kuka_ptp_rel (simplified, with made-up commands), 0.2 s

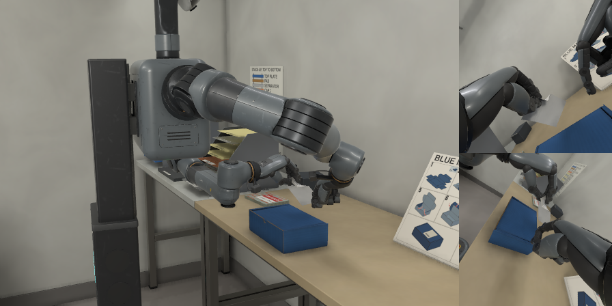R joints 42 73 -65 123 93 -35 -35, 458 -108 928, 3 13 -99, 18 98 13, 0, tips 35 77 94, 30 110 121, 6 40 65, -13 38 59. L joints 12 33 -75 114 -68 -90 89, 435 51 989, 74 22 -64, -64 -4 -76, 0, tips 17 -42 122, 24 -54 123, 6 -50 124, -13 -49 121. Torso joints 738. Base. Camera -170 -1299 1344, 28 94 -18, 96 -29 -2

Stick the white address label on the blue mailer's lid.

L: PTP_REL {A1 0.13, A2 0.39, A3 -0.27, A4 -0.02, A5 -0.25, A6 0.29, A7 -0.26}
L: GRIP(0.4)
